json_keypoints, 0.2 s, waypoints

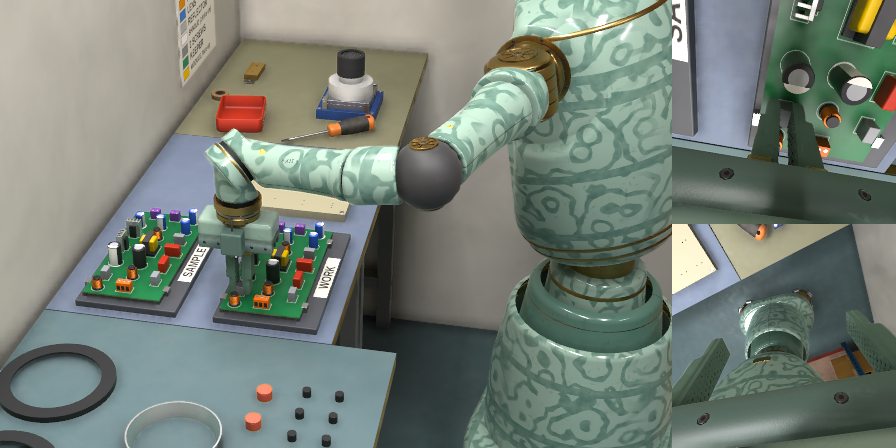R 401 -129 301, 0 0 -100, 0 -100 0, 110. L 450 543 18, 0 0 -100, -98 -21 0, 9. Base. Camera -228 1787 953, 33 -80 -51, -92 -39 1
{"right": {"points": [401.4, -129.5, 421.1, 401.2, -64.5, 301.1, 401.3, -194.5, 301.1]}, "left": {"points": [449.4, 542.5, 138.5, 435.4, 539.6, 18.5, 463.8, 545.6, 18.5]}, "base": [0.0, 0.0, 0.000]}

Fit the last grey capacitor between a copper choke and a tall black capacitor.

{"right": {"points": [402.0, -129.2, 420.9, 401.8, -64.2, 300.9, 401.8, -194.2, 300.9]}, "left": {"points": [450.1, 542.8, 136.9, 428.5, 538.2, 16.9, 471.6, 547.2, 16.9]}, "base": [0.1, -0.1, 0.000]}
